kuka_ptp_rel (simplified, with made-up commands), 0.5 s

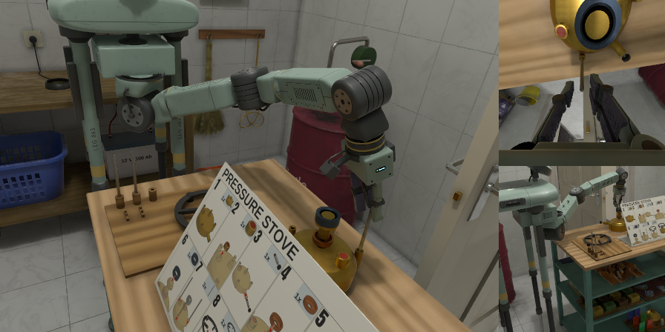R joints -45 110 89 49 95 101 100, 853 296 178, 7 33 -94, -98 20 0, 27. Torso joints 607. Base. Camera 1225 -196 563, -76 43 -49, 46 89 7

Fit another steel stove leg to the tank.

PTP_REL {A1 -4.51, A2 4.65, A3 -2.99, A4 11.86, A5 -4.97, A6 9.52, A7 -22.88}
